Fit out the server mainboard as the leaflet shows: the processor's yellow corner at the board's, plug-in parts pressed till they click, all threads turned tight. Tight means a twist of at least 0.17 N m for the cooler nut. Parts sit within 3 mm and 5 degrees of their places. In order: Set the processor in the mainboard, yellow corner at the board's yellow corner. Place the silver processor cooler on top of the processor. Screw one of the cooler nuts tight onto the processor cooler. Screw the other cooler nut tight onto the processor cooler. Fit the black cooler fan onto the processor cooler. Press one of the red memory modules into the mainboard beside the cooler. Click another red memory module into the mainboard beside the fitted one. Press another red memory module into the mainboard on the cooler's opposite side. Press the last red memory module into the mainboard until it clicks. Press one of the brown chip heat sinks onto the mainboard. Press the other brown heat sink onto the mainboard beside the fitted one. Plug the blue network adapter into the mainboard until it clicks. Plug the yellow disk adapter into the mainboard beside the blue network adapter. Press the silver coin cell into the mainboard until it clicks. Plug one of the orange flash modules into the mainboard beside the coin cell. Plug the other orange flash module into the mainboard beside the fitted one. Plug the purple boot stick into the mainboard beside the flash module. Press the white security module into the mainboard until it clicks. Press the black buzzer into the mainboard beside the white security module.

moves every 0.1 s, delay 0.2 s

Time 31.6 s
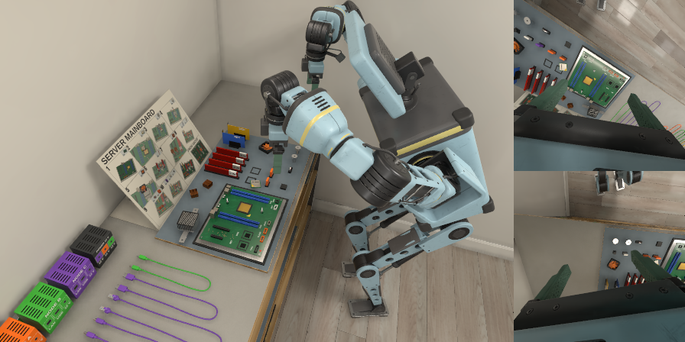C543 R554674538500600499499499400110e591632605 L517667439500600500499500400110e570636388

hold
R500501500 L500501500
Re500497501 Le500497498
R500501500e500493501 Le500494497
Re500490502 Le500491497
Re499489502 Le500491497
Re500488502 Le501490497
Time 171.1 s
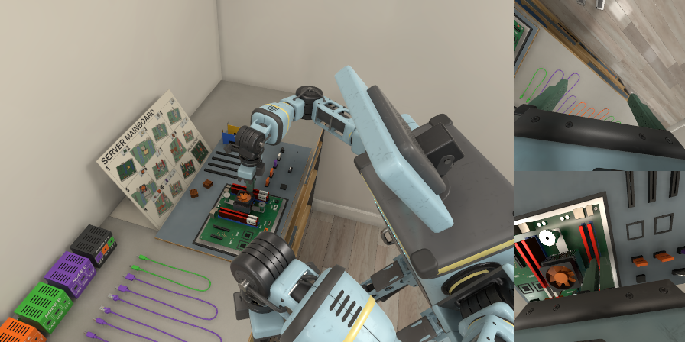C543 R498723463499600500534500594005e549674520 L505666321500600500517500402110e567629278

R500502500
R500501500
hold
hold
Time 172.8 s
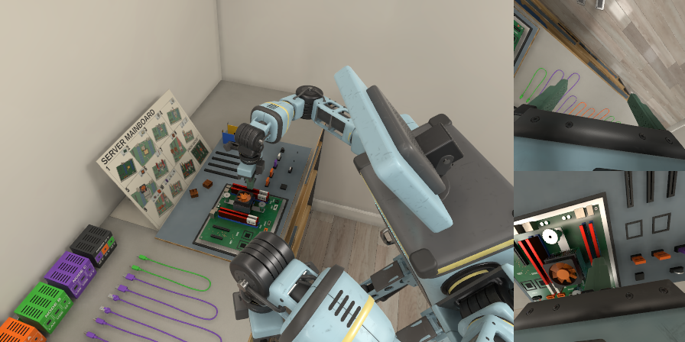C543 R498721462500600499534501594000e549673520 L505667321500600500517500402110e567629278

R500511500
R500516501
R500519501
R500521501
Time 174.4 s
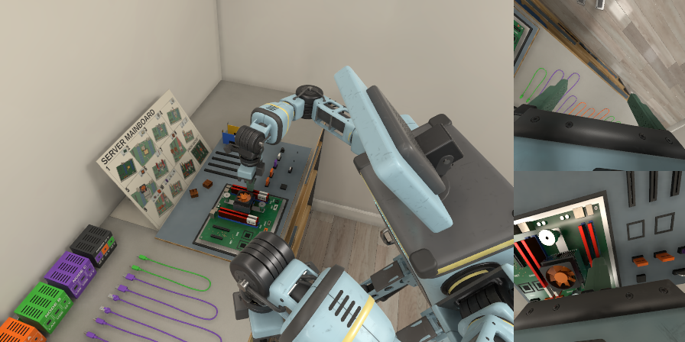C543 R498723463500600499534501594000e549673520 L505666321500600500517500402110e567629278

R465487513500505500500
R454493517500508500500
R449499519500510500500
R449505520500510501500
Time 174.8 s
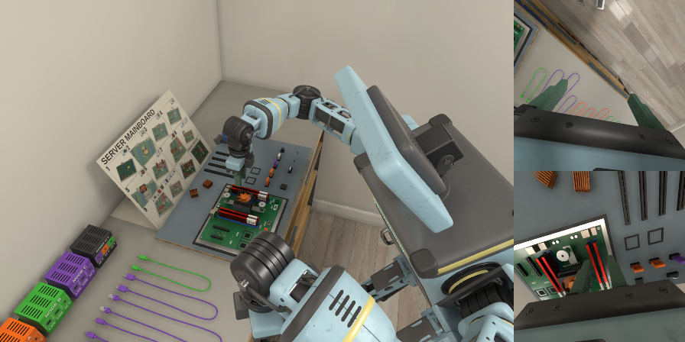C543 R487717467500600499539501592037e546672518 L505666321500600500517500402110e567629278

R450511519500510501500
R458518516501508501500
R469524512501506500500
R482523507
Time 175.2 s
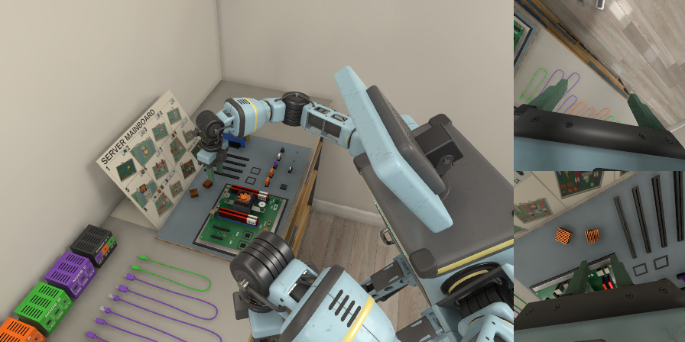C543 R465720475500600498553501585040e536673509 L505667321500600500517500402110e567629278

R493517503500501501500
R499509501
R500503500
hold
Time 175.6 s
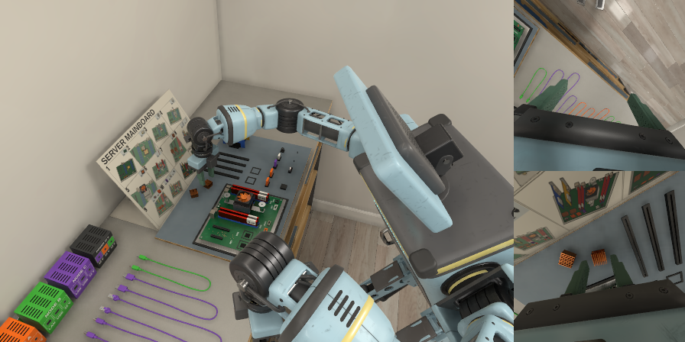C543 R459728478500600499557501582040e532676504 L505667321500600500517500402110e567629278

hold
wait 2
R500503500
R500507500
R500511500e500500500
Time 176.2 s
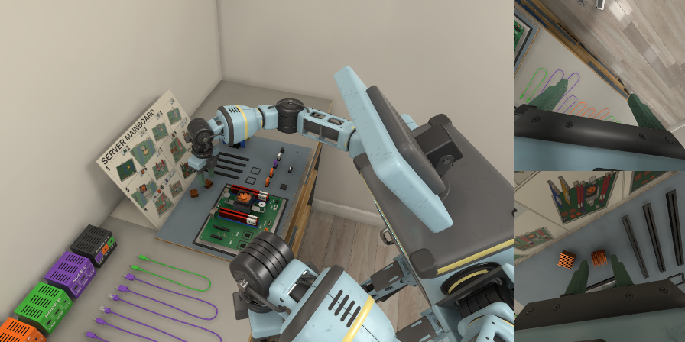C543 R459729478500600499556501583040e532676504 L505667321500600500517500402110e567629278

R500512500
R500508500
R500504500501500500475
R500501500
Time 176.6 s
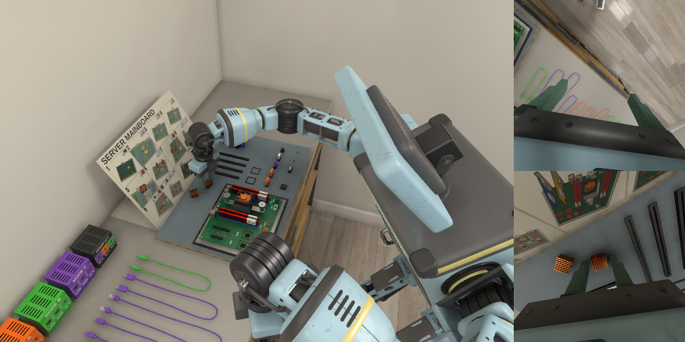C543 R459733478500600499557501582040e532677504 L505667321500600500517500402110e567629278

hold
hold
R500498500
R501490499
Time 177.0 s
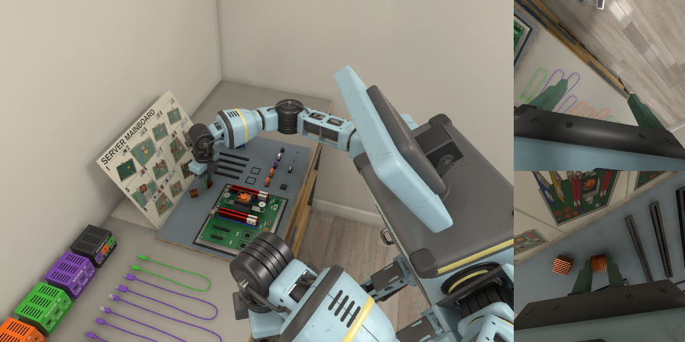C543 R459734478500600500557500582025e532677504 L505667321500600500517500402110e567629278

R503479495
R509471483500498500500
R515467469500497500500
R521472457500495500500
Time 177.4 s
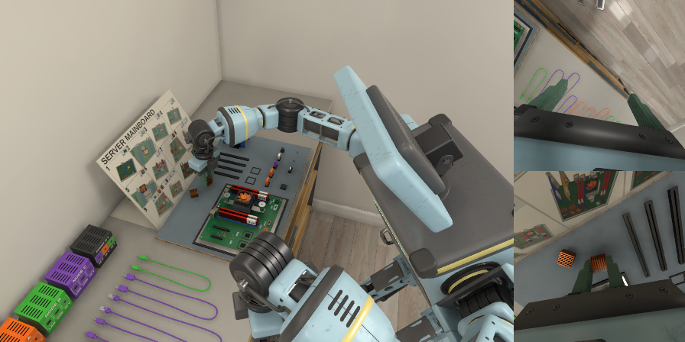C543 R460727476500600500556501583025e532676504 L505667321500600500517500402110e567629278

R526480449499494500500
R528488446499494499500
R529493444500493499500
R529497443500493500500e488497483
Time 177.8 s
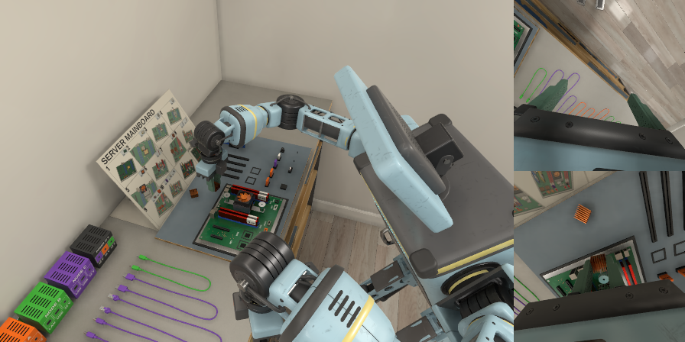C543 R470716456499600499550501587025e531672504 L505667321500600500517500402110e567629278

R529500443500493500500e487497480
R529504444499494499500
R528509445499494499500
R524517452500495500500
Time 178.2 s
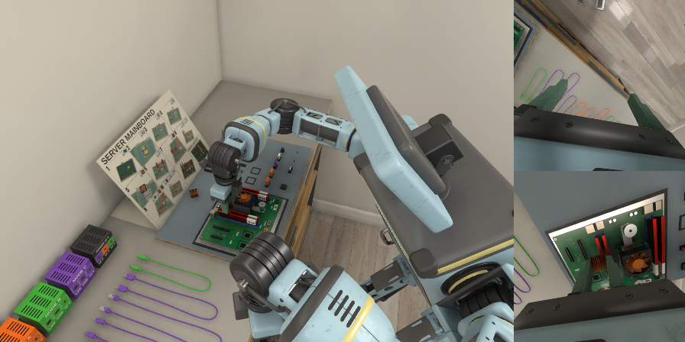C543 R483715431499600500540501592025e526671496 L505666321500600500517500402110e567629278

R520524460500496500500
R512524476
R505519491
R501510498
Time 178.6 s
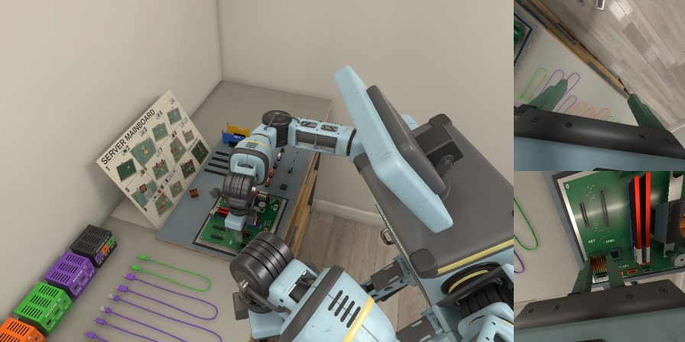C543 R492724411500600500534500594025e520675484 L505667321500600500517500402110e567629278

R500503500
hold
hold
R500502501
R499503501
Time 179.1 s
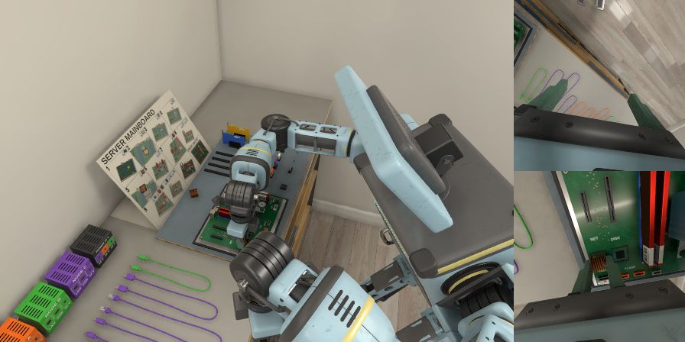C543 R493728410500600499534501594025e519678483 L505667321500600500517500402110e567629278

R500504500
R500504500
R500505500
R500506500
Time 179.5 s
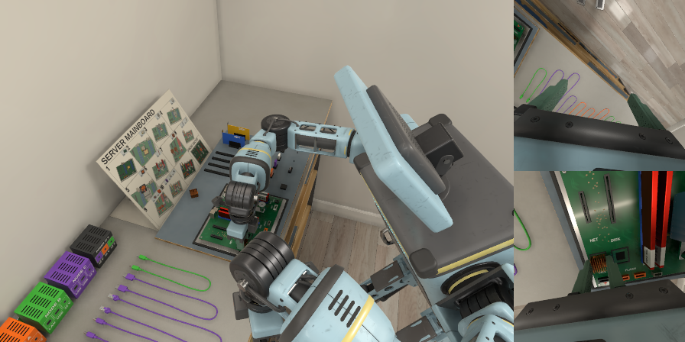C543 R493729410500600499534501594025e519678483 L505667321500600500517500402110e567629278

R500508500
R500512500
R500516500
R500517500
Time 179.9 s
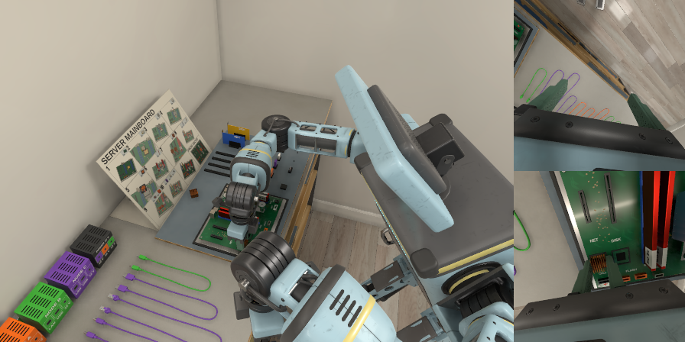C543 R493729410500600499534501594025e520679483 L505666321500600500517500402110e567629278

R500513500
R500508500
R500503500
R500499500
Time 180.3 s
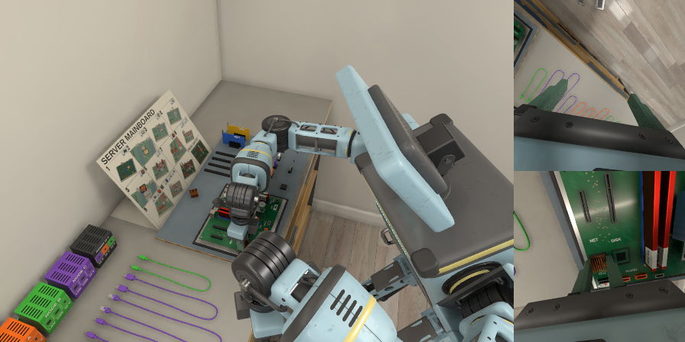C543 R493730410500600499534501594025e520679483 L505667321500600500517500402110e567629278

R500498500
hold
hold
R500500500
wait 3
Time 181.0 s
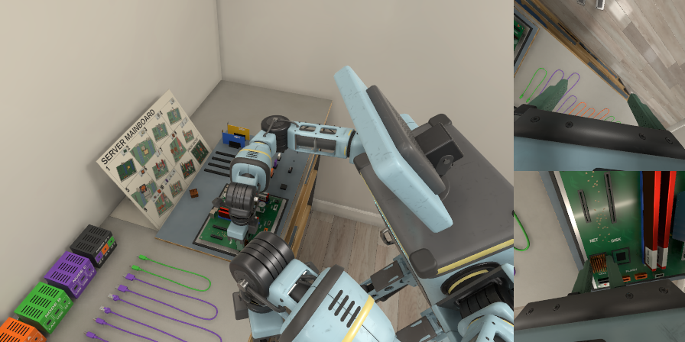C543 R493730410500600499534501594025e520679483 L505667321500600500517500402110e567629278

R500500500500500500510
R500500500500500500507
hold
hold
R500496501
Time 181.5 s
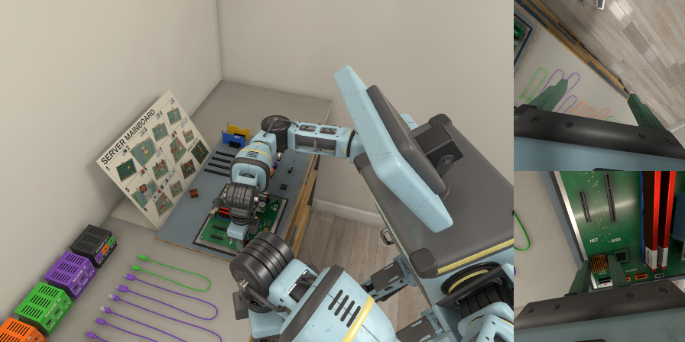C543 R493730410500600499534501594032e520679483 L505667321500600500517500402110e567629278

R499486502500501500500
R494479507500503500508
R486480517500506500500
R477485528500511499500
R468493539500518500500
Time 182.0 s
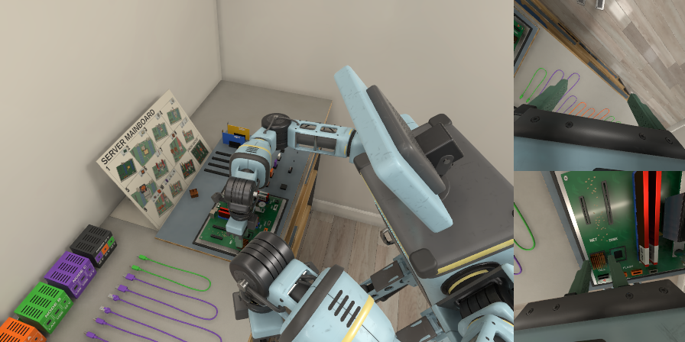C543 R492726411500600499535501594032e520677484 L505667321500600500517500402110e567629278

R462498546500523500500
R460500548500524500500
R460500549500524500500
R461501549500524500500
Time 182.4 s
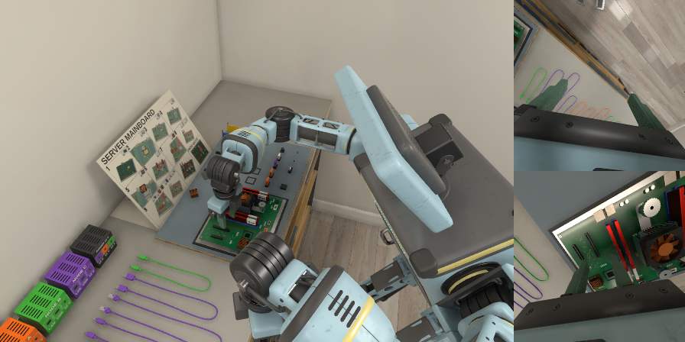C543 R479720428500600499558501581040e523675491 L505667321500600500517500402110e567629278

R461501547501524501500
R461500548501523501500
R464502544500520501500
R471510534500514501500
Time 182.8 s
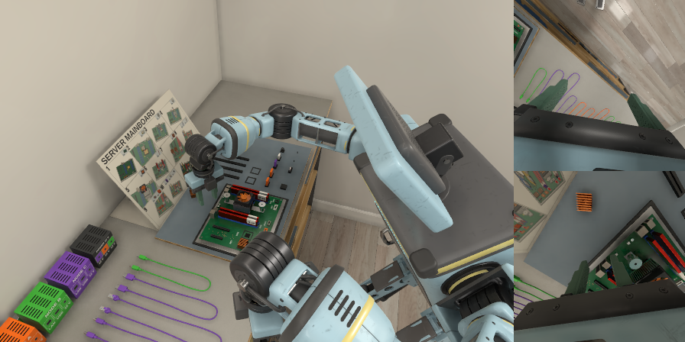C543 R464721447501600498581500558040e524674493 L505667321500600500517500402110e567629278

R480517523501508500500
R490519511501503500500
R496516502
R499509499500500501500
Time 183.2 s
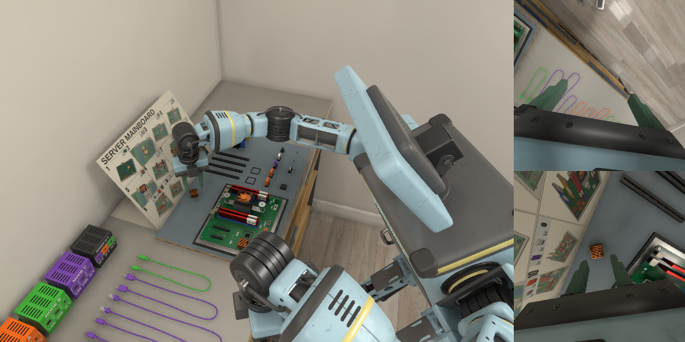C543 R449725466500600499594500534040e522675489 L505667321500600500517500402110e567629278

hold
hold
hold
hold
